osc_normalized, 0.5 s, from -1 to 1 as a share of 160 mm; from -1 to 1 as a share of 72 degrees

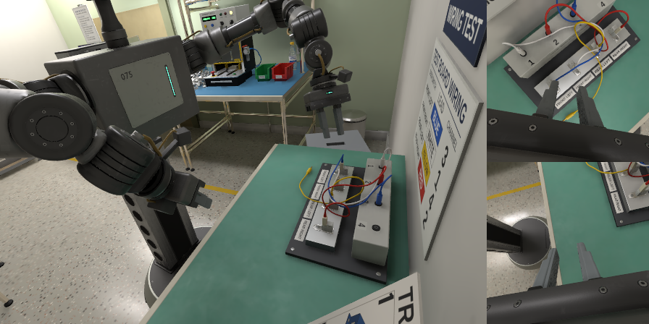R 464 -216 988, -5 57 -82, 100 9 0, 30. L 628 169 980, 31 -31 -90, -73 -68 -2, 30. Base. Camera 799 -474 1309, -53 67 -52, 83 53 -15

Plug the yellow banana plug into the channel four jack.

[0.000, 0.000, 0.000, 0.000, 0.000, 0.000, 0.46, -0.395, 0.128, -0.268, 0.396, 0.177, -0.402, 0.46, 0.000, 0.000, 0.000]
